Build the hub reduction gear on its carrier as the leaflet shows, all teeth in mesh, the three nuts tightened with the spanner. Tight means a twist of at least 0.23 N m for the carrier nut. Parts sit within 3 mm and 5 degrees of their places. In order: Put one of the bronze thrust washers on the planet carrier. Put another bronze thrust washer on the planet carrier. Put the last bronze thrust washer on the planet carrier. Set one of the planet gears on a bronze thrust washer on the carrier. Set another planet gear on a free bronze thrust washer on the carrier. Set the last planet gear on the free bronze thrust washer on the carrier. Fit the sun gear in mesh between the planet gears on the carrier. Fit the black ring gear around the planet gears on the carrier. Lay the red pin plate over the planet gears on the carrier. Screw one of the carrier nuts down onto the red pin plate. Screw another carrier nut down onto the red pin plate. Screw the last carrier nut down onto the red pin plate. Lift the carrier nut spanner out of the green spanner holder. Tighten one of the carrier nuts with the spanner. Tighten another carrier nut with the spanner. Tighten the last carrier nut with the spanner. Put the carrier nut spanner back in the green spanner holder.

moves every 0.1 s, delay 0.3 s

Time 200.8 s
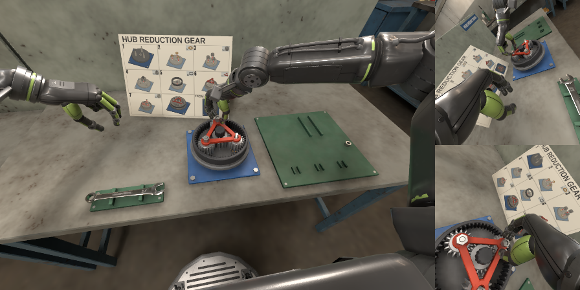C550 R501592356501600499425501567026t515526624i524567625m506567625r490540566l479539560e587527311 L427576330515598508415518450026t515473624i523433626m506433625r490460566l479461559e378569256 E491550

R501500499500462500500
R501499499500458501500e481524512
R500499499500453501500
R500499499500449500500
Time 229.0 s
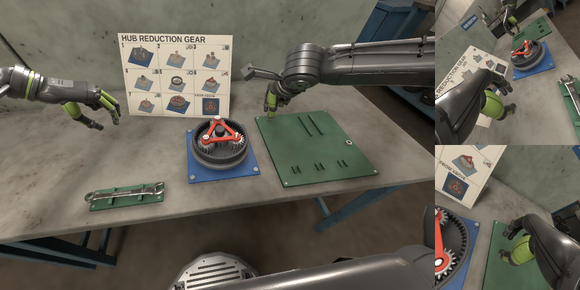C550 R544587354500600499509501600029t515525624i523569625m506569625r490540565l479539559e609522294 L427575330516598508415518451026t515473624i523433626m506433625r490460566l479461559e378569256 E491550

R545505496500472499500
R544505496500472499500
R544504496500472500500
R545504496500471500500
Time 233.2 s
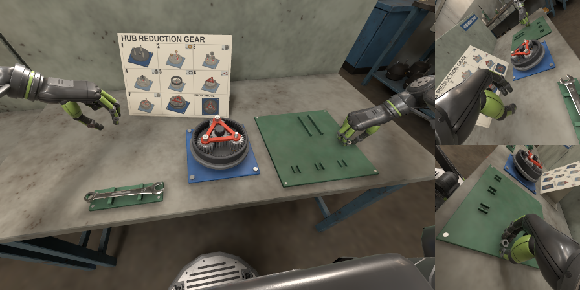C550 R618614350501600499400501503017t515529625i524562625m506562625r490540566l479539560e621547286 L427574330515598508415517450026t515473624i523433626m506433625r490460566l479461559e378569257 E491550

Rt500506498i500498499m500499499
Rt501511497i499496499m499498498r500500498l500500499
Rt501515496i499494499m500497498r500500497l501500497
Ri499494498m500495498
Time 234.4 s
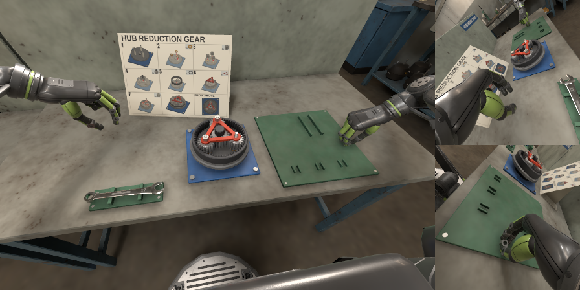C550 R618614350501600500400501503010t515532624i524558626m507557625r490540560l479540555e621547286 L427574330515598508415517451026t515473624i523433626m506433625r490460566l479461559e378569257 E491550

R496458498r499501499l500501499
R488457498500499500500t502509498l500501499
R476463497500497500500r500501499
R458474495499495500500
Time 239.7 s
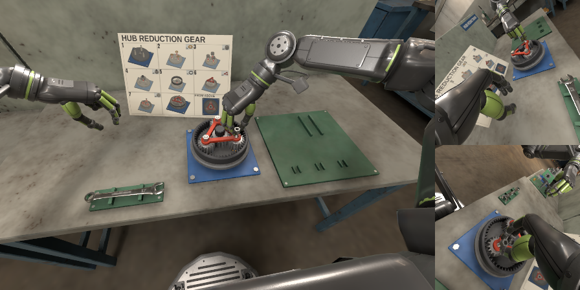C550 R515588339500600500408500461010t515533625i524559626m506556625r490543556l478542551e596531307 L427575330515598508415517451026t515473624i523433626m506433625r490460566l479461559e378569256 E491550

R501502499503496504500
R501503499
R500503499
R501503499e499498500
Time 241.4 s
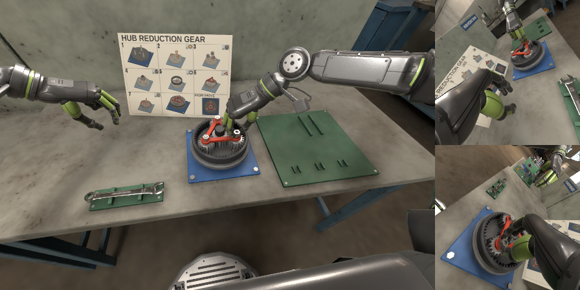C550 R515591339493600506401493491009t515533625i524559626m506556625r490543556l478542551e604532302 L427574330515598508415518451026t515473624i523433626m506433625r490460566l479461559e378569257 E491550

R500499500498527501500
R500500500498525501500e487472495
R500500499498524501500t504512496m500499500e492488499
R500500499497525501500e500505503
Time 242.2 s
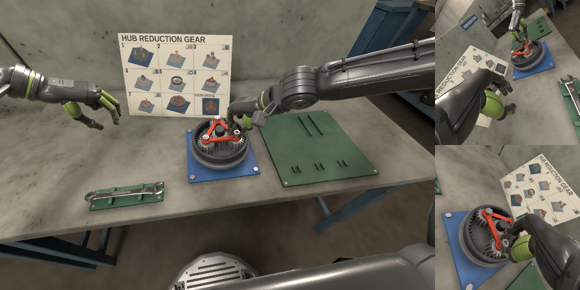C550 R515591339494600504429493570009t514532624i524558626m506556625r490543556l478542551e602514296 L427574330515598508415517451026t515473624i523433626m506433625r490460566l479461559e378569257 E491550

R499499500496553500500
R499499500497556499500e446489525
R499499500497556499500e443490521
R499499500497555499500t506514497i499493497e445490515
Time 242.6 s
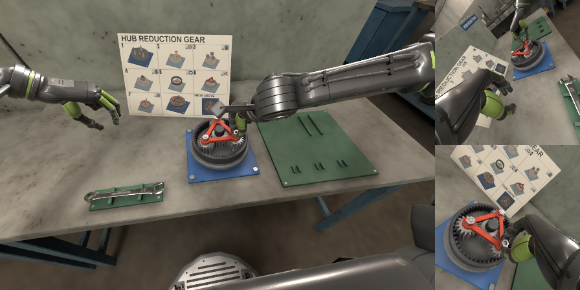C550 R515591339495600502486497599009t514532624i524557626m506556625r490543556l478542551e596521303 L427574330515598508415517450026t515473624i523433626m506433625r490460566l479461559e378569257 E491550

R499499500497556499500
R499499500498556498500e454502510
R499499500498556498500e457498505
R499499500498556498500t508514496e464501503
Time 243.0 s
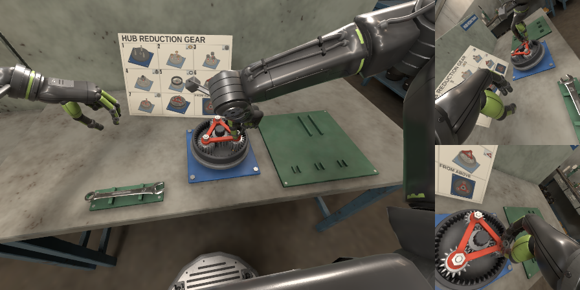C550 R516591339497600501555501583009t512531624i523556625m506556625r490543556l478542551e575516312 L427575330515598508415517450026t515473624i523433626m506433625r490460566l479461559e378569257 E491550

R499499500498547499500t505508498i499496498
R500498501499524500500t501501500i500499500m500499500
R501498501499506500500t500497500i500500499m500501499
R501498500499499500500t500495500i500503500m500503499
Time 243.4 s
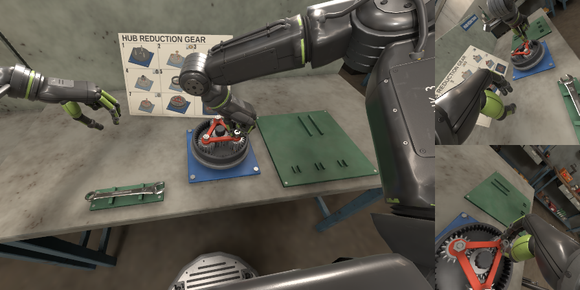C550 R516591339500600500600500506009t513533625i524557625m507558625r490543556l478542551e557516314 L427574330515598508415518450026t515473624i523433626m506433625r490460566l479461559e379569257 E491550

R500498499499490500500t501492500i500508500m500507499r500499501l500499501
R500498498499470500500t502493500i500509501m500509500r501497503l500500503
R501498498499454501500t502497500m500508500r500498506l501498505e518488494
R502499498500448501500t502501500m500503500r500499504l500499503
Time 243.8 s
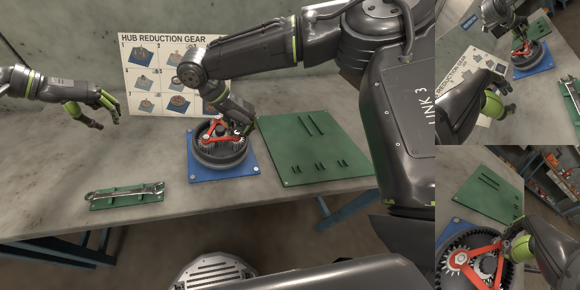C550 R516591339501600500600499497016t512529625i524559625m507561625r490543556l478542551e555517314 L428574330515598508415517450026t515473624i523433626m506433625r490460566l479461559e379569257 E491550

R502499498500447500500r500500503l501497504
R501499499500447500500r500500502l501499503e536495491
R501499500500448501500t501501500m500499501r500500502l501499503
R501499499499447501500r500500502e548504487
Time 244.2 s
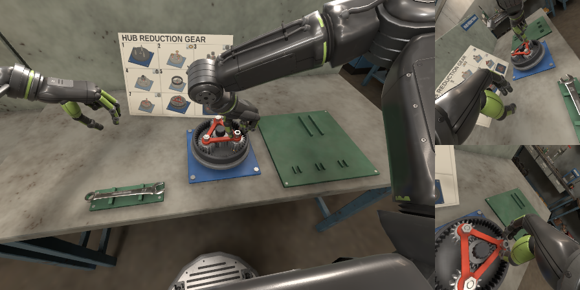C550 R516591339500600499580500560028t514525625i524567626m507569625r490540561l478540556e563513312 L428574330516598508415518451026t515473624i523433626m506433625r490460566l479461559e379569257 E491550

R501499499499447500500m500499500r500500502l500500501
R501499499500448501500r500500502e549513482
R502500500500450501500r500500502
R502499500500456501500l500500501e532509483
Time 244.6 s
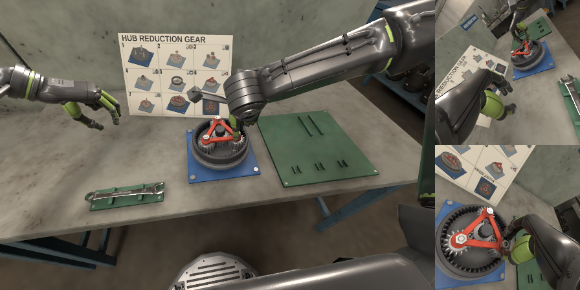C550 R515591338501600498512502599026t515526625i524567626m507568626r490540564l479539559e581513308 L427575330516598508415518451026t515473624i523433626m506433625r490460566l479461559e378569257 E491550

R502499500499461501500
R501499500499463501500e515506491
R500499500500465501500e513515497
R500499501500467501500
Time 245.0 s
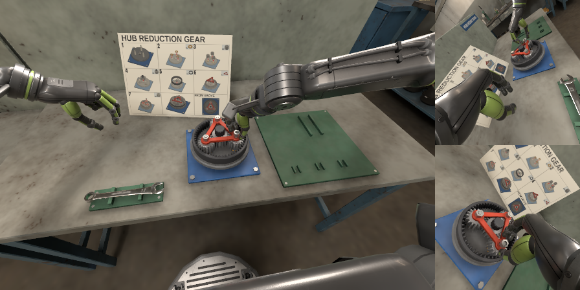C550 R515591338502600499444502583026t515526625i524567626m507567625r490540566l479539560e598518301 L427574330515598508415518450026t515473624i523433626m506433625r490460566l479461559e378569257 E491550

R501500500499466501500
R501499499500464501500
R501499499500463501500
R501499499500460500500
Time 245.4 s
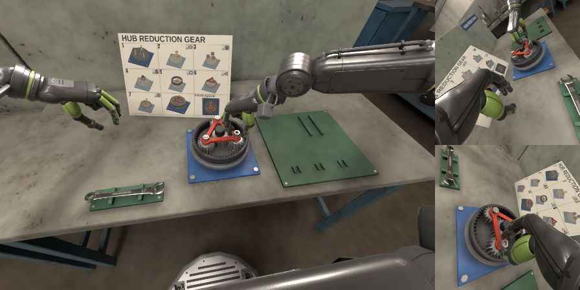C550 R515591339501600499413502550026t515526625i524567626m507567625r490540566l478539560e604523299 L427575330515598508415518451026t515473624i523433626m506433625r490460566l479461559e378569257 E491550

R500499499500454500500
R500499499500448501500e469515524
R500500499500447501500
R500499499500447501500e458508523
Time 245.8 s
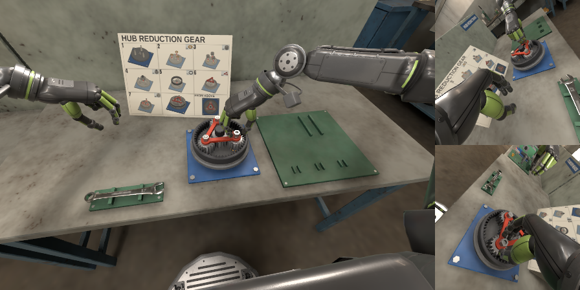C550 R516591339501600499401501488026t515526625i524567626m507567625r490540566l478539560e602533304 L427575330515598508415517451026t515473624i523433626m506433625r490460566l479461559e378569257 E491550

R500499499500447500500
R500499499500446499500e450500518
R500500499501446499500
R501500499501457499500t500506499i500493499m500495500
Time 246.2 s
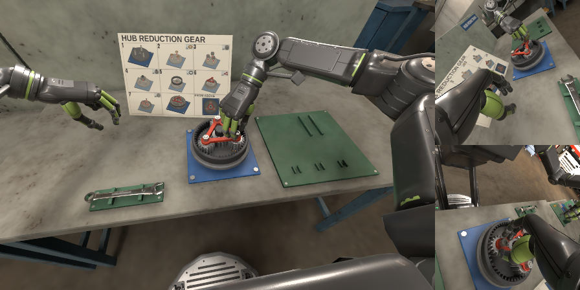C550 R516591338499600499439499421026t515526625i524567626m507567625r490540566l478539560e588539313 L427575330515598508415517450026t515473624i523433626m506433625r490460566l479461559e378569256 E491550

R502500499500479499500
R502499500500496499500t500506500m500495500
R502499500501502499500i499498500m500495500
Rt500503500i499501500m500495500
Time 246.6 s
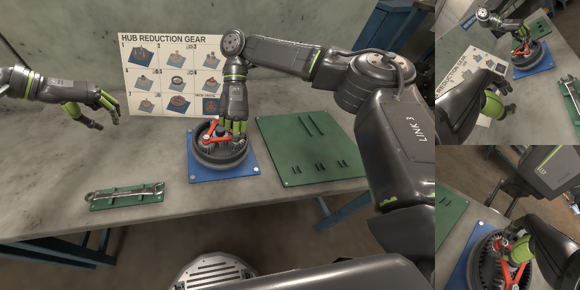C550 R516591338500600499502499400020t515529624i524564625m507565625r490540566l478539560e570540319 L427575330516598508415518450026t515473624i523433626m506433625r490460566l479461559e379569256 E491550

Rt500505500m499500500
Rt500501500m500499499
Rt500504498i500497499m500497498r500500499l500500499
Rt500508497i499494499m500493498r500500497l501500497
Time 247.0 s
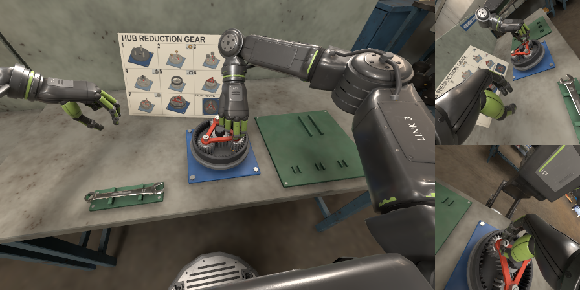C550 R516591338500600499501499400014t515533625i524562625m507561626r490540566l478539560e569540319 L427574330515598508415518451026t515473624i523433626m506433625r490460566l479461559e378569256 E491550

Rt500507498m500494498
R501499499500503500500r500500497l501501497
R501499499500521500500i500496499r500500497l501501497e514498497
R501500499501541500500
R502499499501550500500r500500497l500500498e541498488
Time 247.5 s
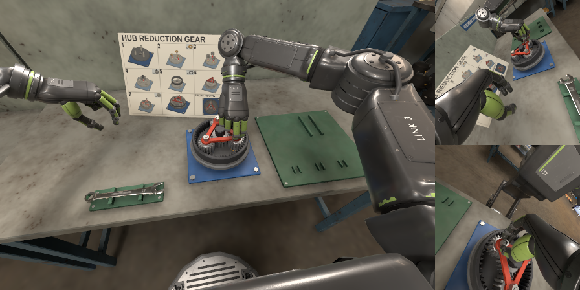C550 R516591339501600499501499400012t515534624i523561625m506561625r490540564l479539558e569540319 L427575330515598508415518450026t515473624i523433626m506433625r490460566l479461559e378569256 E491550

R502499499500553501500t501508497r500500497l500500498
R501500500500554501500t502509497m499495498l500500498e546496479
R501500500501553500500t502510497i499495498m499494498r500501498l500501498
R501499499501552500500t502508498i498496499m500496499r500501498
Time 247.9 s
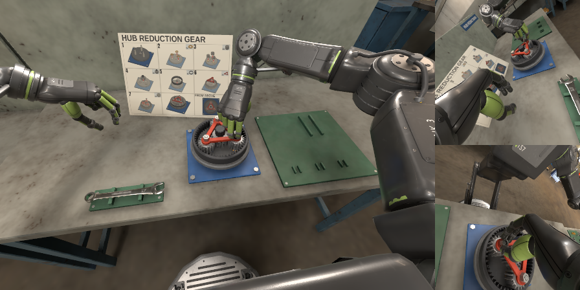C550 R516591338501600500462500408011t515534624i524561625m507560625r490540561l479540555e581539316 L427575330516598508415518451026t515473624i523433626m506433625r490460566l479461559e378569256 E491550

R500499499501551500500t502510497i498494498l500501499e531485476
R500499499500546501500r499501499l500501499e519476480
R500499499500540501500
R500499500500537500500r500501499l500501499
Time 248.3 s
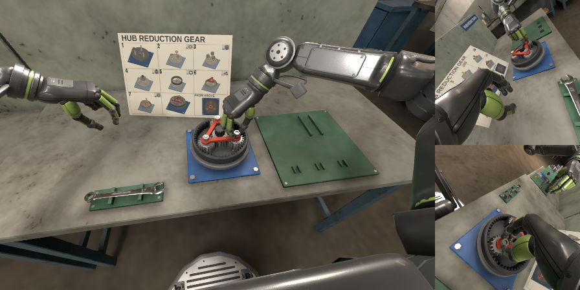C550 R516591339502600500407501463010t515535624i524561625m506558625r490540558l479540552e599536307 L427574330515598508415518451026t515473624i523433626m506433625r490460566l479461559e378569257 E491550

R500499500501535500500e496473492
R500500499501533500500e494480496
R499500498500532500500r499502499e496497502
R499500499500535500500e496511508
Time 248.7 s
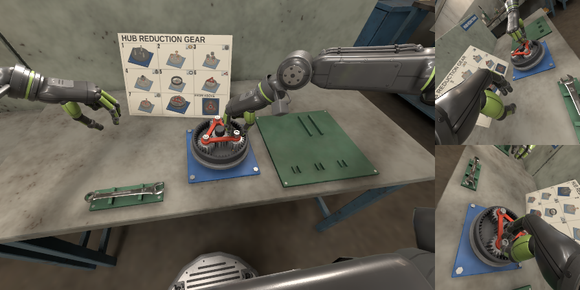C550 R516591339501600499406501534010t515534624i524561625m507558625r490541557l478541551e604526300 L427574330515598508415517451026t515473624i523433626m506433625r490460566l479461559e378569257 E491550

R500499500500540500500e488509513
R499499500500545499500
R499500500501549499500
R499500500501552499500e454488522
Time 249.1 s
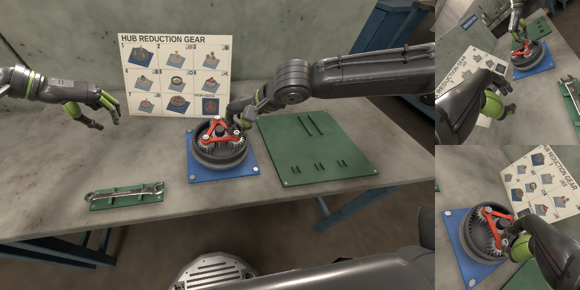C550 R516591338501600499429501570009t513535624i523560625m507557625r490543556l478542551e603523300 L427574330515598508415517451026t515473624i523433626m506433625r490460566l479461559e378569257 E491550

R499500500500554499500
R499499500500554499500t506511497e447492519
R499499500500554499500
R500500500500554499500e454502513
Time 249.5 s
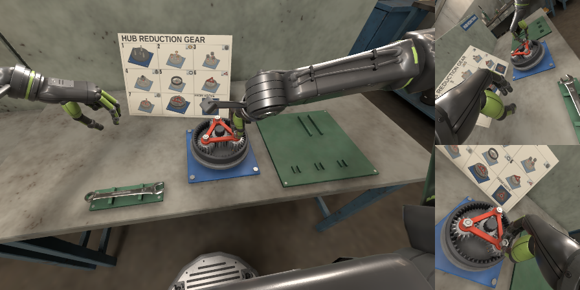C550 R516591338500600499499501600009t513534624i523560625m507557625r489543556l478542551e590520308 L427574330515598508415517451026t515473624i523433626m506433625r490460566l479461559e378569257 E491550

R500500500500554499500e455495506
R500500500500554499500e456489501
R500499501500554499500e465496501
R500499501499548499500t505508498i500497499m500499499
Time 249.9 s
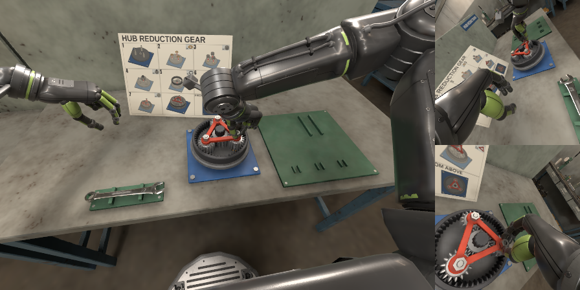C550 R516591338500600499571501570009t513534624i523559625m507557625r489543556l478542551e570519314 L427575330515598508415517451026t515473624i523433626m506433625r490460566l479461559e378569257 E491550

R501500501499528500500t501502500i500499500m500499500
Rt500498500i500501500m500501500
R501499500500500500500t500496500i500503500m500503500
R501499499499493500500t501495500i500506500m500506500
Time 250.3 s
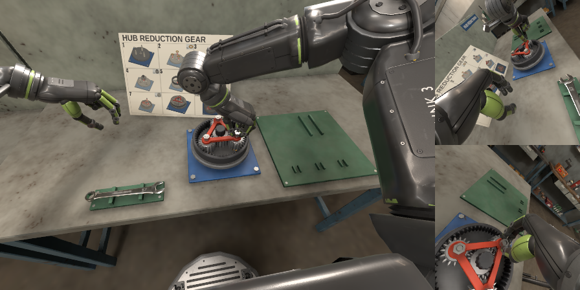C550 R516591339501600500600499501009t513534624i523560625m507558625r489543556l478542551e556517315 L428574331516598508415518450026t515473624i523433626m506433625r490460566l479461559e379569257 E491550

R501499498499474500500t503494500m500509500r500499502l500499501
R501499498499456500500i500504500r500498506l501498505e514489495
R501499498499449500500t502498500m500503500r500498504l500498504
R501499499500447500500r500498507l501498506e529490492
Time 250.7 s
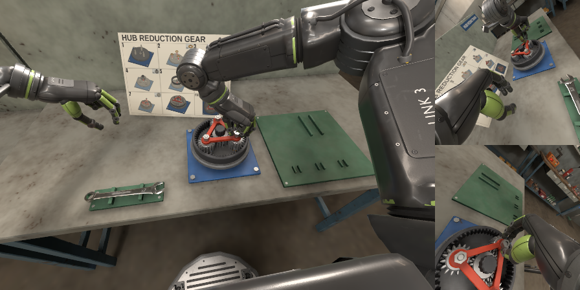C550 R516591339501600500600499498017t512530624i524563625m506561625r489543556l478542551e556517314 L428574330515598508415517450026t515473624i523433626m506433625r490460566l479461559e379569257 E491550

R501499499500447501500
R501499499500447501500r500500505l501500504e542497489
R501499499500448501500r500500502
R501499499500448500500
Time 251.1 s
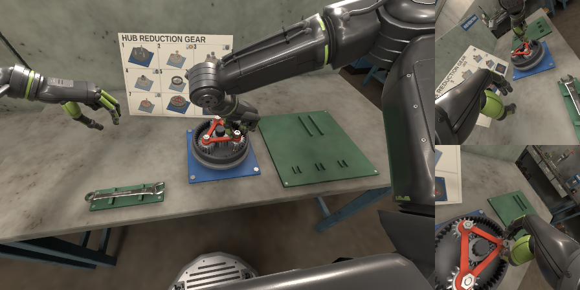C550 R516591339501600499576500564026t515526624i524567625m506568625r490541561l478539555e565513312 L428574330516598508415518451026t515473624i523433626m506433625r490460566l479461559e379569257 E491550

R502499500500448500500e550512483
R502499500499449501500
R502499500499454501500e535509482
R501500500500459501500
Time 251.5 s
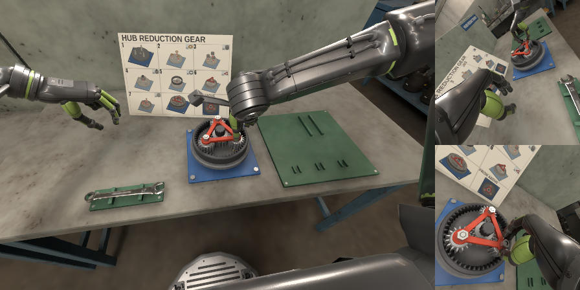C550 R515591338501600499507501600026t515526624i524567625m506567625r490540566l479539559e585514307 L427574330516598508415518451026t515473624i523433626m506433625r490460566l479461559e378569257 E491550

R501499500500463501500e515505490
R501499500499466501500
R500498501500468501500e511521500
R501499500500468501500
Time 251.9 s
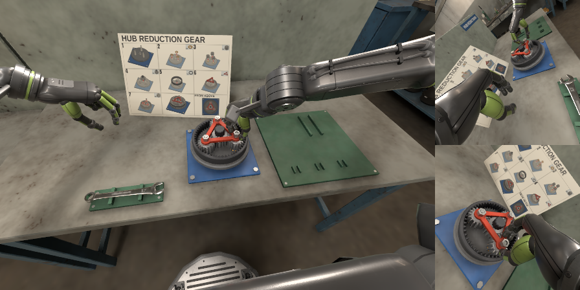C550 R515592338501600500440501580026t515526624i524567625m506567625r490540566l479539559e600518300 L427575330515598508415518450026t515473624i523433626m506433625r490460566l479461559e378569257 E491550

R502500499500467500500
R501499499500465500500
R500499499500462501500
R500499499500456501500
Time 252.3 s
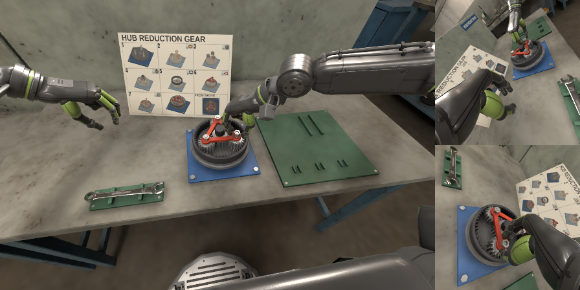C550 R515591338501600499409501542026t515526624i524567625m506567625r490540566l479539559e605525299 L427574330515598508415517450026t515473624i523433626m506433625r490460566l479461559e378569257 E491550

R500499499500450500500e473516523
R500499499500447500500
R499499499500447500500e459507524
R500500499499446500500
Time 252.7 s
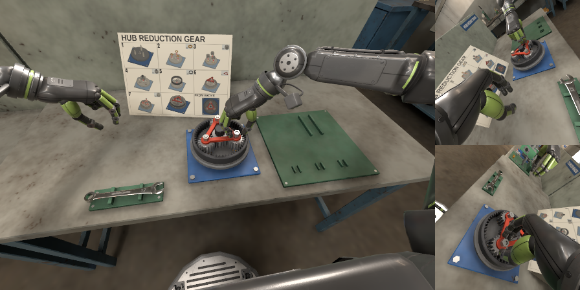C550 R516591338501600500401501486026t515526624i524567625m506567625r490540566l479539559e601535305 L427574330515598508415517451026t515473624i523433626m506433625r490460566l479461559e378569257 E491550

R500499499500446500500e451502520
R501500499500446500500
R501499499501451499500t500504500i500497500m500495500e458498511
R501499499501470499500
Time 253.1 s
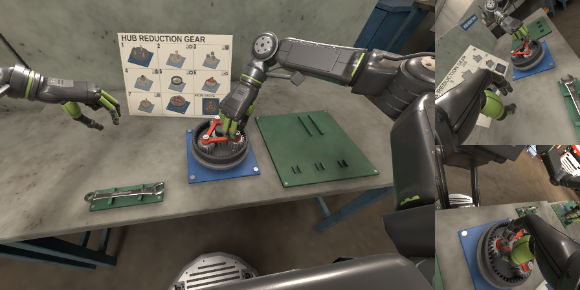C550 R516591338500600499440499420026t515526624i524567625m506567625r490540566l479539559e585539314 L427574330515598508415517450026t515473624i523433626m506433625r490460566l479461559e378569256 E491550

R501499500t500504500i500497500m500495500
R502500500501500499500t500504500i500496500m500495500
R502500499500502499500m500495500
Rt500503500i500496500m500495500
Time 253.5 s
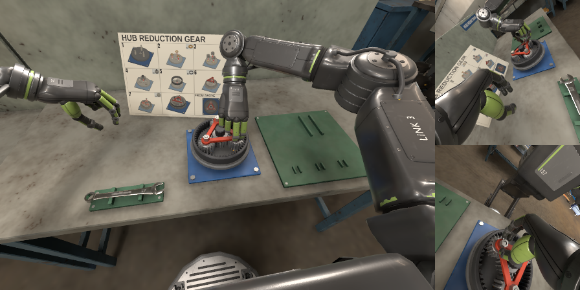C550 R515591338499600499500499400022t515528624i524565625m506565625r490540566l479539559e570539319 L427574330515598508415517450026t515473624i523433626m506433625r490460566l479461559e378569256 E491550

Rt500499500i500496500m500501500
Ri500496500m500501499
Rt500501500i500501500m500498499
R501499500t501506499i499499499m500495499
